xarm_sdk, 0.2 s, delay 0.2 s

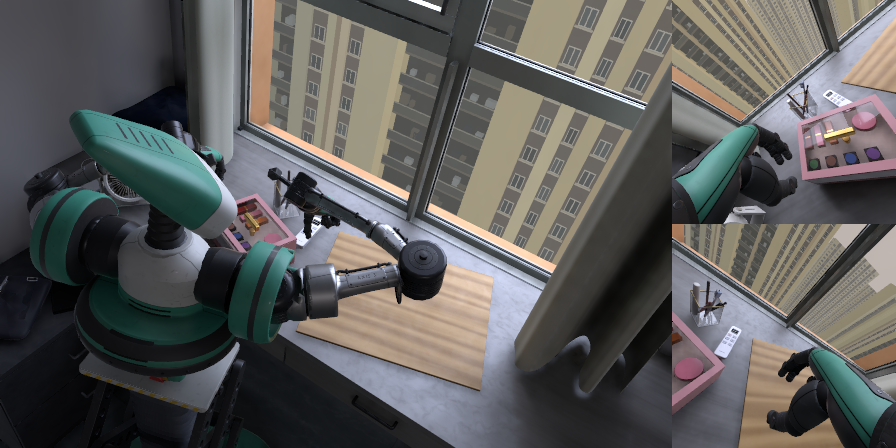R 406 -215 1043, 0 1 -100, 90 -44 0, 50, tips 15 14 125, 24 79 126, 7 79 125, -10 40 66, -21 39 60. L 478 114 1030, 0 0 -100, -95 32 0, 24, tips 15 -27 124, 24 -66 125, 6 -67 125, -10 -40 66, -21 -39 60. Base. Camera -660 -425 2046, 73 11 -67, 26 -96 13
right.set_servo_cartesian([406.2, -214.7, 1042.6, -179.9, -0.6, 63.9])
right.set_gripper_position(441)
right.move_thumb(14.7, 14.3, 124.9)
right.move_index(23.9, 78.9, 125.7)
right.move_middle(6.6, 79.3, 124.9)
right.move_ring(-9.9, 40.0, 65.8)
right.move_little(-21.2, 39.0, 59.5)
left.set_servo_cartesian([477.8, 114.1, 1030.3, -179.9, 0.0, -108.7])
left.set_gripper_position(211)
left.move_thumb(15.1, -27.5, 124.3)
left.move_index(23.6, -65.9, 125.4)
left.move_middle(5.9, -66.7, 125.1)
left.move_ring(-9.7, -40.2, 65.8)
left.move_little(-21.1, -39.2, 59.7)
base.move(0.0, 0.0, 0.0)

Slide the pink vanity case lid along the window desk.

right.set_servo_cartesian([390.4, -250.2, 1033.5, -179.9, -0.3, 65.9])
right.set_gripper_position(436)
right.move_thumb(15.0, 15.0, 124.9)
right.move_index(23.9, 78.2, 125.7)
right.move_middle(6.6, 79.4, 124.9)
right.move_ring(-9.9, 40.4, 64.9)
right.move_little(-20.9, 38.9, 59.6)
left.set_servo_cartesian([489.5, 37.0, 1004.2, -179.5, 0.0, -122.2])
left.set_gripper_position(212)
left.move_thumb(15.1, -27.4, 124.0)
left.move_index(23.7, -65.9, 125.4)
left.move_middle(5.9, -66.9, 125.1)
left.move_ring(-9.5, -40.3, 66.6)
left.move_little(-21.0, -39.2, 60.4)
base.move(-0.1, -0.1, 0.0)
